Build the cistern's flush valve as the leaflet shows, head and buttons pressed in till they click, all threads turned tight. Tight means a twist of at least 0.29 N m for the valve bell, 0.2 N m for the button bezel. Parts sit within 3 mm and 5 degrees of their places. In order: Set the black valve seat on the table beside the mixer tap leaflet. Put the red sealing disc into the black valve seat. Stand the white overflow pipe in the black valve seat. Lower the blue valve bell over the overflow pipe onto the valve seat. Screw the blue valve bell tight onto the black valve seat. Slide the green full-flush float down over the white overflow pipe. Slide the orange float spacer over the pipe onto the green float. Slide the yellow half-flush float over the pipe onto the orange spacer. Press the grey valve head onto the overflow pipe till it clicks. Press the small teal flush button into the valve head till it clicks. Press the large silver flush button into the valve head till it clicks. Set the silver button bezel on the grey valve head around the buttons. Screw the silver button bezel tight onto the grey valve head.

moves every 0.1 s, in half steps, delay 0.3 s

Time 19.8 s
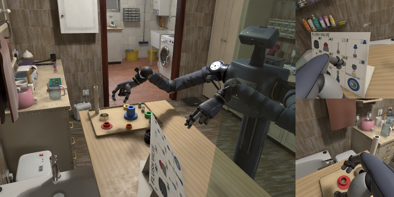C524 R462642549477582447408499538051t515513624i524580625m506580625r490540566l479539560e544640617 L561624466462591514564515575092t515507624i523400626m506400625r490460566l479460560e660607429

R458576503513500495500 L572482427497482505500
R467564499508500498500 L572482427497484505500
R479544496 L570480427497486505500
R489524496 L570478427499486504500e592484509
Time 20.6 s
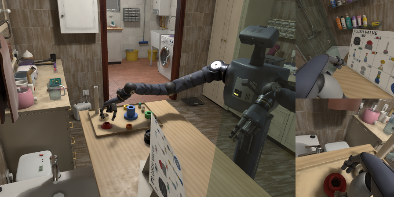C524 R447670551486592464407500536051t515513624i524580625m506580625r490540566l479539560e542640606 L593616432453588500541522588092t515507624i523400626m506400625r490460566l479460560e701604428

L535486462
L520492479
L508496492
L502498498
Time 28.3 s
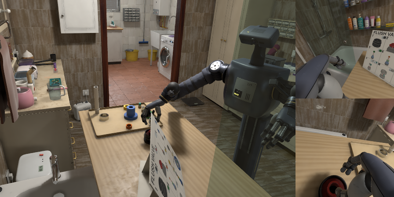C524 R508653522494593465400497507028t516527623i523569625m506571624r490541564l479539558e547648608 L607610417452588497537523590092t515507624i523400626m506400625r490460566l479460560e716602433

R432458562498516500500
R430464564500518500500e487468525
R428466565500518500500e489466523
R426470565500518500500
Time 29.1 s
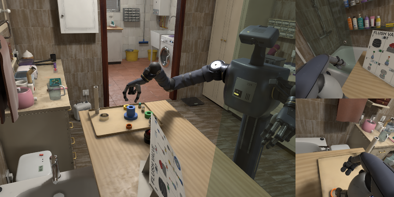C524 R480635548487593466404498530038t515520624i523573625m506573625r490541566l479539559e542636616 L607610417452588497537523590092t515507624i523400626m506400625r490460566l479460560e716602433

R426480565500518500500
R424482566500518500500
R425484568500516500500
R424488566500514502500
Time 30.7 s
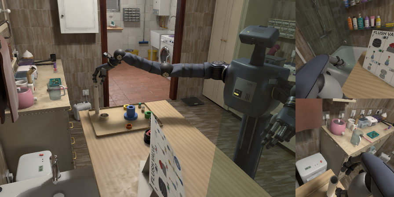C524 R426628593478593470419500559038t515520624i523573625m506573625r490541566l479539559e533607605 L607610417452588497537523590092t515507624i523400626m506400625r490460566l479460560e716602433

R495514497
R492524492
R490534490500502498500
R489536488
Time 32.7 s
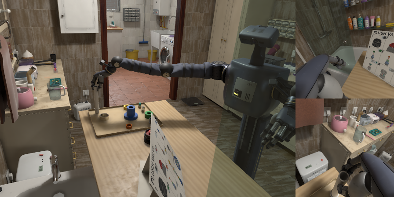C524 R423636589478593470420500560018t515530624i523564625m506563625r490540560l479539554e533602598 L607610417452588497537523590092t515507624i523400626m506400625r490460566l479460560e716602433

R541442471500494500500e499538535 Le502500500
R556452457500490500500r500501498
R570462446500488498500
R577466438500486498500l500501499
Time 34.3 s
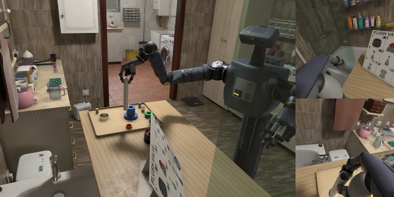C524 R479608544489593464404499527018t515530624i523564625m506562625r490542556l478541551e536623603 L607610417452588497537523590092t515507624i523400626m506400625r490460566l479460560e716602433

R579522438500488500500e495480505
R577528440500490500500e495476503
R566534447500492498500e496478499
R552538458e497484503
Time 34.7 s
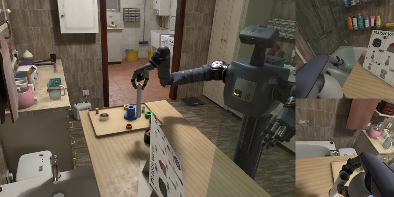C524 R498612529493593463401499517018t515530624i523564625m506562625r490542556l478541551e535622601 L607610417452588497537523590092t515507624i523400626m506400625r490460566l479460560e716602433

R535534472e497490507
R518526488500498498500e499496506
R505512497e500500502
R500504500e500500502
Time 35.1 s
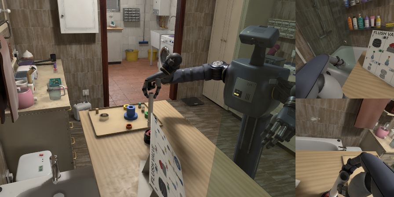C524 R510619519495593463401499512018t515530624i523564625m506562625r490542556l478541551e535619601 L607610417452588497537523590092t515507624i523400626m506400625r490460566l479460560e716602433

R500500500
hold
hold
R500504500502500502500
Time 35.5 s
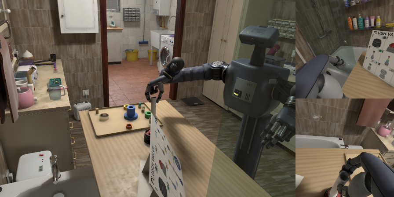C524 R513622517496593463401500512018t515530624i523564625m506562625r490542556l478541551e535618602 L607610417452588497537523590092t515507624i523400626m506400625r490460566l479460560e716602433

R500510500507500503500
R502516500508500500500
R502520500506500501500
R500518500
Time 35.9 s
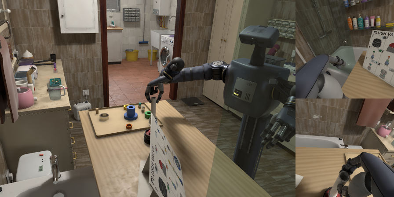C524 R513623517495594465401499511018t515530624i523564625m506562625r490542556l478541551e535619601 L607610417452588497537523590092t515507624i523400626m506400625r490460566l479460560e716602433

R500512500
hold
hold
R500500500
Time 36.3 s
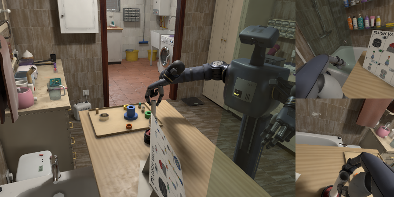C524 R513627517495595468401498511018t515530624i523564625m506562625r490542556l478541551e535620601 L607610417452588497537523590092t515507624i523400626m506400625r490460566l479460560e716602433

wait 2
R500506500
R500512500
R500518500
R500522502
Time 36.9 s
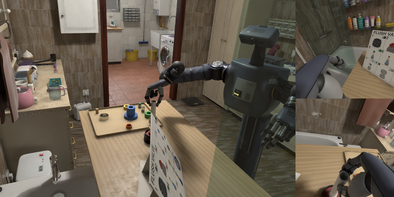C524 R513628517495595468401498511018t515530624i523564625m506562625r490542556l478541551e535620601 L607610417452588497537523590092t515507624i523400626m506400625r490460566l479460560e716602433

R500518502
R500512500t500516495i499491497m500492497r499501500
R502506500t500507498i500496499m500497499r500501500
R502502500t500499500i500501500m500501500r500499500
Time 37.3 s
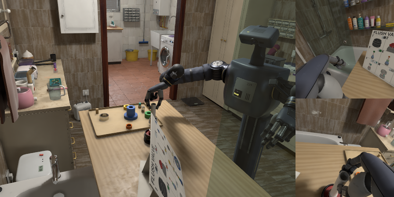C524 R513632517495595468401498511018t515530624i523564625m506562625r490542556l478541551e535623603 L607610417452588497537523590092t515507624i523400626m506400625r490460566l479460560e716602433

R500502500t500498500i500502500m500502500r500499500
Rt500497500i499503500m500503500
Rt500496500i500504500m500504500
Rt501495500i500505500m500506500r500500503l501498502
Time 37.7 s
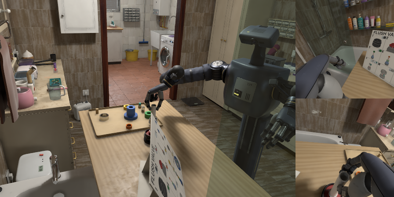C524 R513633517495594468401498511022t515528624i524565625m506564626r490542556l478541551e536623603 L607610417452588497537523590092t515507624i523400626m506400625r490460566l479460560e716602433

Rt501497500r500499503l501498505
Rr500499507l500499504
R500490500l500499506
R500476500r500499504
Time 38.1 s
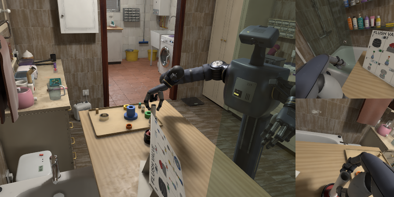C524 R513633517495595468401498511032t515523624i524570625m506570625r490541558l479540553e536623603 L607610417452588497537523590092t515507624i523400626m506400625r490460566l479460560e716602433

R500462502r500500502l501500504
R500454502t500497500i500503500m500503500r500500502e492464493
R496460511500502500500t500489500i500511500m500511500r500500502e493464506
R491476526500504500500t500483500i500517500m500517500e497474523
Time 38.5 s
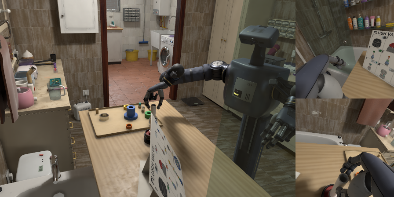C524 R513629517495595468401498511033t515523624i524571625m506571625r490540564l479539559e535621602 L607610417452588497537523590092t515507624i523400626m506400625r490460566l479460560e716602433

R484496549496508501500e501476553
R477510571494514501500e508492574
R472520586493518504500e516510584
R469526593491522504500e524512591
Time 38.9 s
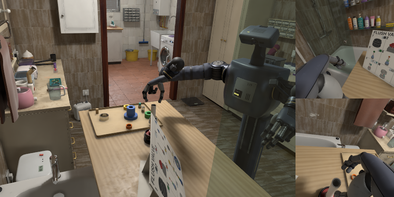C524 R512623521494594467401498514058t515511624i524584626m506584626r490540566l479539560e534616604 L607610417452588497537523590092t515507624i523400626m506400625r490460566l479460560e716602433

R468532595490524502500e531508594
R468534595490526502500e535498597
R468536595491528504500
R467538593489528505500
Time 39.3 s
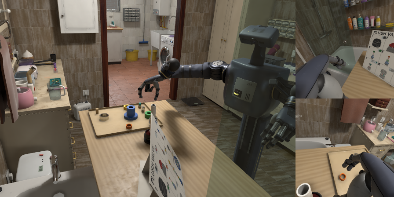C524 R505628540486592463404497529067t515506624i524588625m506588625r490540566l479539560e538616622 L607610417452588497537523590092t515507624i523400626m506400625r490460566l479460560e716602433

R466542589489528505500
R466546587491528504500
R463550584493524504500
R462554578493522504500
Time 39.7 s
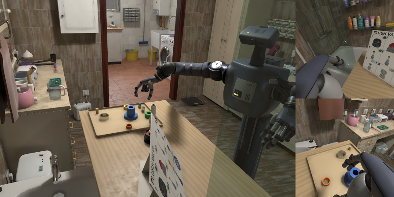C524 R496637564474588459414498551067t515506624i524588625m506588625r490540566l479539560e549614647 L607610417452588497537523590092t515507624i523400626m506400625r490460566l479460560e715602433

R465556563494516501500
R467556546496510501500
R475546524498506502500
R485532507
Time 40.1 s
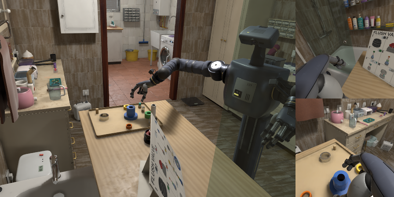C524 R487649580466585459423500564067t515506624i524588625m506588625r490540566l479539560e557610657 L607610417452588497537523590092t515507624i523400626m506400625r490460566l479460560e715602433

R494516501500502500500
hold
hold
R500504498
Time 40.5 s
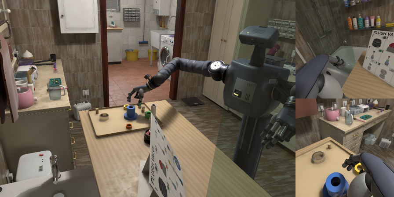C524 R483657584464584459425500566067t515506624i524588625m506588625r490540566l479539560e558611657 L607610417452588497537523590092t515507624i523400626m506400625r490460566l479460560e715602433

R495512495
R492520492
R490526490
R490528490
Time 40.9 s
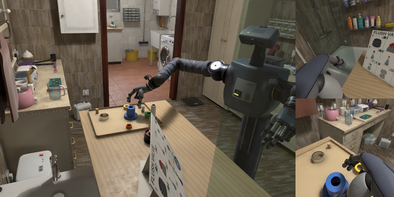C524 R483658583464584460425500566067t515506624i524588625m506588625r490540566l479539560e557612657 L607610417452588497537523590092t515507624i523400626m506400625r490460566l479460560e715602433

R490528490t500506500i500496500m500496500
R492522492t500514500i500488500m500488500
R495514495i500488500m500488500
Rt500510500i500489500m500489500
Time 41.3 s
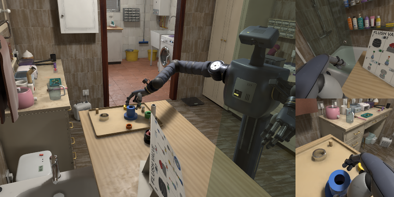C524 R481664581464584459425500567066t515507624i524587625m506588626r490540566l479539560e555615654 L607610417452588497537523590092t515507624i523400626m506400625r490460566l479460560e715602433

Rt500506500i499499500m500499499l500500499
Rt501518497i499494499m500495497r500500497l500500497
Rt502530493i498489498m500489496
R500502498i499487498r500500497
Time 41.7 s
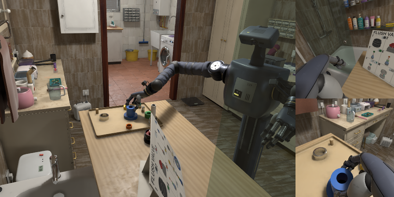C524 R480665580463584459425500567051t515513624i524579626m506579626r490540566l479539559e555616653 L607610417452588497537523590092t515507624i523400626m506400625r490460566l479460560e715602433

Rt502530493i499483498m499484497r500500497l501501498
R500500500i499483497l501501498 L498498502t500504499i500496499m501496500
R500490500500498500500r500500497l501501498 L494492510t500506499i500494499m501494500
R500474498500494500500r500500497l500500498 L486482519500502502500
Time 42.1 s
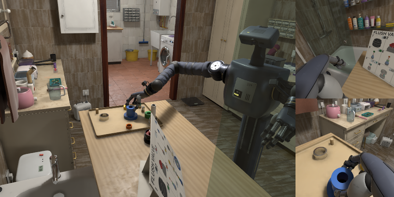C524 R480665580464584460425500567049t516516624i524580625m506580625r490540562l479540556e555617653 L607610417452588497537523590092t515507624i523400626m506400625r490460566l479460560e715602433

R501444496500482500500 L479470544502504502500m500497500
R504420491500468500500t501531492m500485496r500501497l500500498 L474464567504504501500
R506410482498454500500 L476468585505506503500
R511410473498444500500 L478478597507508503500
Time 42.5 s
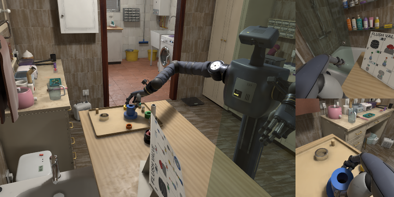C524 R480659579467584457421500561048t516515624i524579625m506579625r490540559l479540554e556614655 L604606422451587499538523590096t515512623i523396625m507394625r490460566l479460560e711602431

R515418466500440500500r499501499l500501499 L481494602509508502500
R516426460500440500500 L483506602509510502500
R515434458500440500500 L483516600509512502500
R517440455500438500500t503531492r500502499l500501499 L481524598509512502500
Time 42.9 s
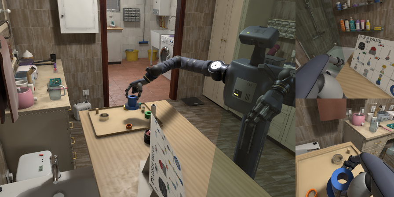C524 R483640573486584448403500526048t514516624i524579625m506579625r490541557l479541552e559607659 L599602443450586505542519589096t515512623i523396625m507394625r490460566l479460560e699600427

R518446453498438500500 L478534597509510504500
R520452451498438500500 L473542592511512504500e432504498
R519454449500438500500 L466548587511512504500
R521454446500438500500 L460552580511512504500
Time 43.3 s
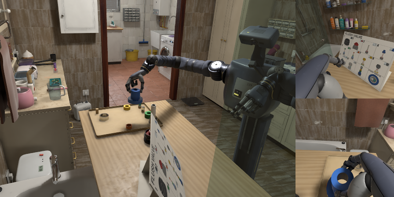C524 R488627563511584447402500479048t514516624i524579625m506579625r490543556l478542551e555609655 L595607466448584515549515586096t515512623i523396625m507394625r490460566l479460560e685600426

R524460442500438500500 L455558573511512502500
R526460439500440500500 L449562566511512504500
R527460437500440500500 L443566558511512504500e442548515
R530462432500440500500 L439568548509512504500e449548519
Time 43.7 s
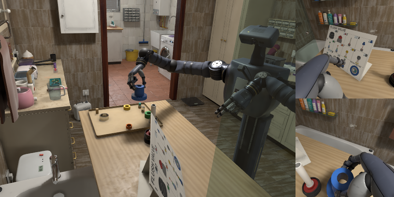C524 R494617552535584458423500437048t514516624i524579625m506579625r490543556l478542551e545613640 L586618485448581526556509582096t515512623i523396625m507394625r490460566l479460560e667604427

R535464425500440502500 L433568539509512504500e459552519
R536466421500440502500 L427568530509512504500
R539474416500446500500 L421568521509510504500
R541484415500454500500 L419568514509510504500
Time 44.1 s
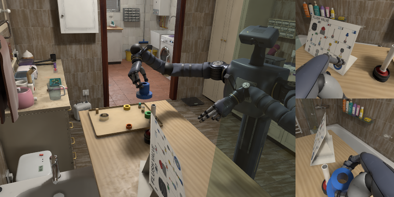C524 R501608537550584478460500408048t514516624i524579625m506579625r490543556l478542551e535610616 L572633497449578537563505577096t515512623i523396625m507394625r490460566l479460560e655616431

R536500431500468500500t504531492 L415564506507508505500e474538522
R528514449500482500500 L414562500507508505500e474530522
R514520472 L413560496505506503500
R506520489 L412558493505504503500
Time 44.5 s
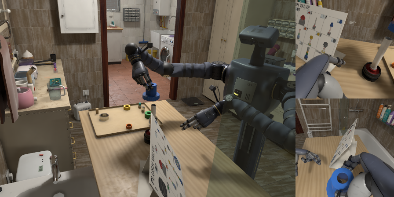C524 R510605520555584497494500400048t515516624i524579625m506579625r490543556l478542551e533604593 L554648501450573546569501572096t515513623i523396625m506394625r490460566l479460560e648626437

R502512498 L420550491
R500502500500500500500 L432542490500502502500
L451528492e474506520
Re499494504 L472518496e482500512
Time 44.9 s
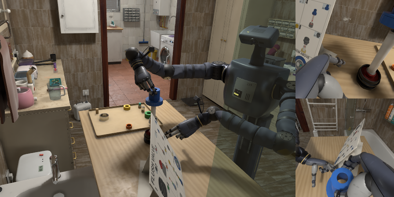C524 R512609516555584498497500400048t516516624i524579625m506579625r490543556l478542551e534606590 L535661501452571551572500569096t515512623i523396625m507394625r490460566l479460560e640632443

L487506497
hold
hold
hold
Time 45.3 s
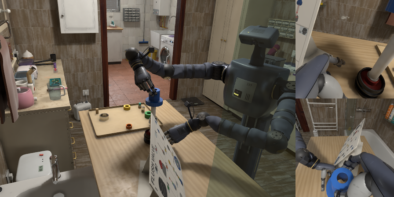C524 R512609516555584499497500400048t516516624i524579625m506579625r490543556l478542551e533605591 L528666501452571551573500569096t515512623i523396625m507394625r490460566l479460560e636633447

hold
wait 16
R498504502500500502500 L495506507
R497508505 L489512515
R497518507499500504500 L479520525
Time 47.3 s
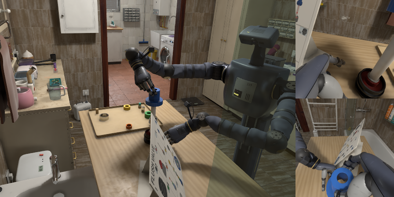C524 R512609516555584499497500400048t516516624i524579625m506579625r490543556l478542551e533605591 L528665500451571551573500569096t515512623i523396625m507394625r490460566l479460560e636633447

R497526507 L472526533
R499532504 L471528535
R498534500 L472526533
R500536500 L475524528e476510532
